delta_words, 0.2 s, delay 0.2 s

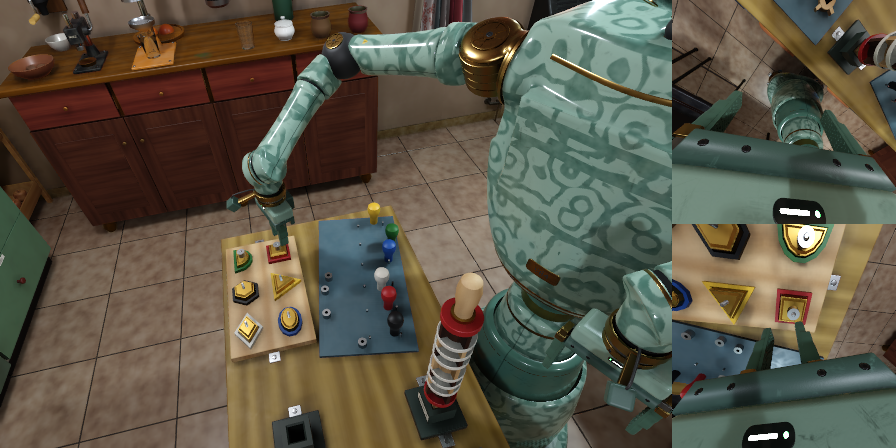R -178 713 686, 0 100 0, -53 0 85, 31. L 325 590 242, -3 100 -2, -63 0 78, 110. Base. Camera 810, -4 70 71, 100 6 0

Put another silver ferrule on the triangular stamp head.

R right 83 down 26 near 50 ccw 1 L right 0 B500500500
